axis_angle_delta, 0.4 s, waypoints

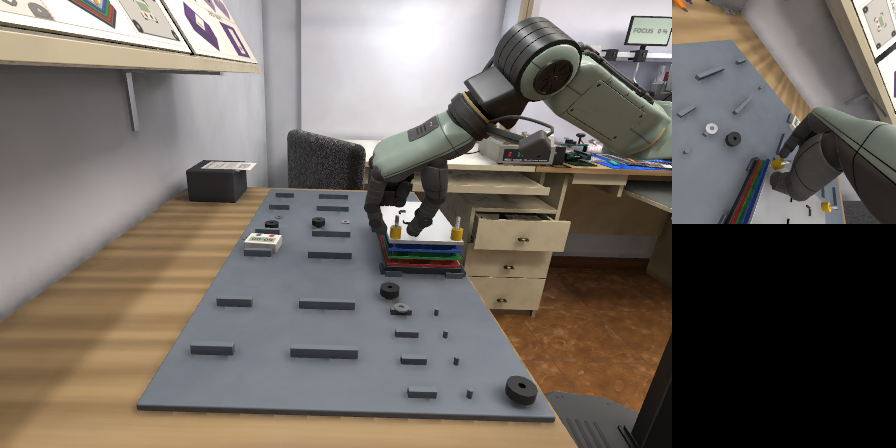R 559 185 84, 6 -29 -96, 99 10 3, 14, tips 19 32 148, 21 78 150, 8 53 85, -13 49 78. Base. Camera 569 716 281, 14 -92 -36, -99 -16 3

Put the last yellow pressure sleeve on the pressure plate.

position: 0.0 0.0 0.2; gripper: 1.5; thumb: 0.0 0.0 0.1; middle: 0.0 0.0 0.4; ring: 0.0 0.0 0.1
